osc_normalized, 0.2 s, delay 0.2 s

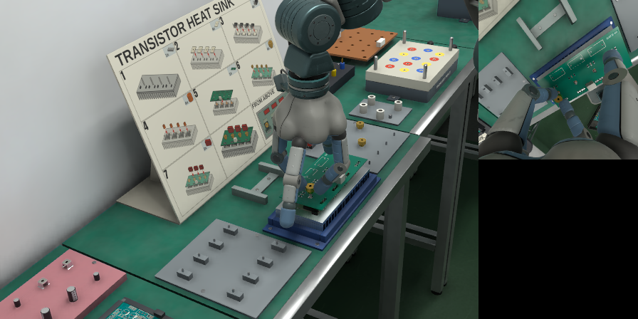R 397 317 84, 0 0 -100, -96 -26 0, 11, tips 0 -15 157, 107 0 150, 0 15 157, -107 0 151. Camera -91 1048 659, 56 -65 -51, -78 -62 -6

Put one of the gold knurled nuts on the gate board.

[0.000, 0.000, -0.021, -0.002, 0.001, -0.188, 1.00, 0.000, 0.000, 0.000, 0.008, 0.000, -0.002, 0.000, 0.006, 0.001, -0.006, 0.000, -0.003]
